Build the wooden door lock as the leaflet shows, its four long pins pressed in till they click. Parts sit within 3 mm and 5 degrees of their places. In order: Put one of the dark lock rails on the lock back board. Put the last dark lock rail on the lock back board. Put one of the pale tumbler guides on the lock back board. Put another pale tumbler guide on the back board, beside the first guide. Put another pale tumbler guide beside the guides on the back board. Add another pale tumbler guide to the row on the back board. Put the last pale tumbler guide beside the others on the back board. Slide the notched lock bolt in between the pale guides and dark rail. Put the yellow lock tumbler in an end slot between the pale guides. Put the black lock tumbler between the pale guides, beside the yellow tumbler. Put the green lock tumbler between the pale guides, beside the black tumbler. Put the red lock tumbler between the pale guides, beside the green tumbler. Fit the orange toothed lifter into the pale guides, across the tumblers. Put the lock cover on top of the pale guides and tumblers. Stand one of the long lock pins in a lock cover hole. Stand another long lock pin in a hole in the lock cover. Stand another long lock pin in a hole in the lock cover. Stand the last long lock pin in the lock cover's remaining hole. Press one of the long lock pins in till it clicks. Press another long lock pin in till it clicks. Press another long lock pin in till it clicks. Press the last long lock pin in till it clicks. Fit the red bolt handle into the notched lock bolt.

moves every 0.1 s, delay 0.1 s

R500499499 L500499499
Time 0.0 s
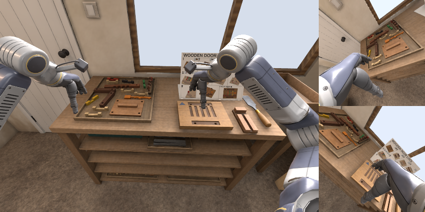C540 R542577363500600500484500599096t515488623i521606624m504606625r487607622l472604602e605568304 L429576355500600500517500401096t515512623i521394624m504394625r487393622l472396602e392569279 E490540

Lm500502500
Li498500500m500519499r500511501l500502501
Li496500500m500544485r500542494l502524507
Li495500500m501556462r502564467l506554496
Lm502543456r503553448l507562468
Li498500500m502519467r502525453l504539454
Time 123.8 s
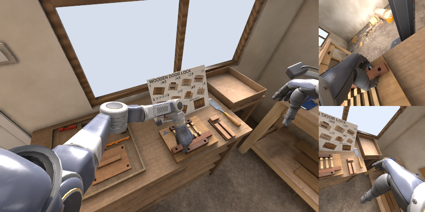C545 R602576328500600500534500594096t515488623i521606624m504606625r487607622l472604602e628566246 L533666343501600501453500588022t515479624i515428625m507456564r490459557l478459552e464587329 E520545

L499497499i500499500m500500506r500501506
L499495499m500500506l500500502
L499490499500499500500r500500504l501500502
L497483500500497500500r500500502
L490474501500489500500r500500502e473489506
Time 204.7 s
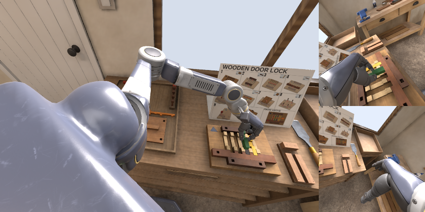C549 R639575257499600500581501559096t515488623i521606624m504606625r487607622l472604602e614565175 L594629321500596472401503513003t515465625i515439626m507455562r490457556l478458551e494562356 E554549

hold
hold
hold
hold
L499505499
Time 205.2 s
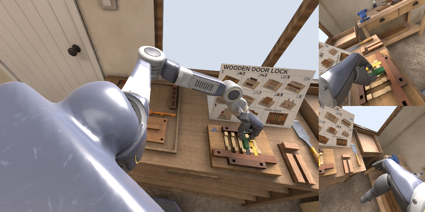C549 R639574257500600500581500559096t515488623i521606624m504606625r487607622l472604602e615565175 L595629321500596472401504513003t515465625i515439626m507455562r490457556l478458551e495562356 E554549

L498511499
L499514498
L500515498
L500512499
L499508499
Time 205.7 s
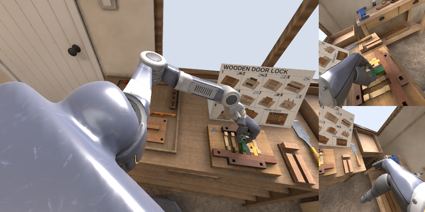C549 R639574257500600500581500559096t515488623i521606624m504606625r487607622l472604602e615565175 L595636321500596472401504513003t515465625i515439626m507455562r490457556l478458551e496566355 E554549

L498504499
L498502499
hold
hold
hold
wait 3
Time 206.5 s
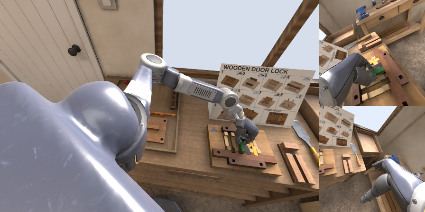C549 R639574257500600500581500559096t515488623i521606624m504606625r487607622l472604602e615565175 L594638320500596472401504513003t515465625i515439626m507455562r490457556l478458551e496568355 E554549

Lt502490497
hold
L499500500499501500500
L498501501497501500500
L498503501497500500500
L499505501498500500500
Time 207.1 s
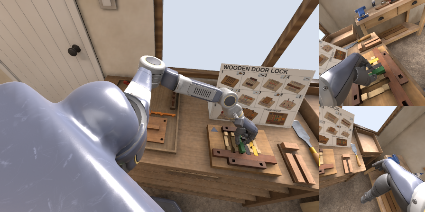C549 R639574257500600500581500559096t515488623i521606624m504606625r487607622l472604602e615565175 L594638321500595469401504514003t516465625i515439626m507455562r490457556l478458551e495570355 E554549

L499506500e502503499
L499506500e503502499
L499506500
L499506499
L499504499
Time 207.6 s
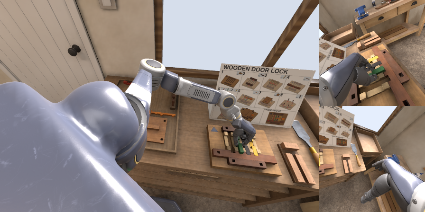C549 R639574257500600500581500559096t515488623i521606624m504606625r487607622l472604602e615565175 L594642321499595468401504514003t516465625i515439626m507455562r490457556l478458551e495572354 E554549

hold
hold
L499500500t501492498i501508498
Lt500497499i500503499
L499500499t500501500i500499500
Lt500502500i500498500
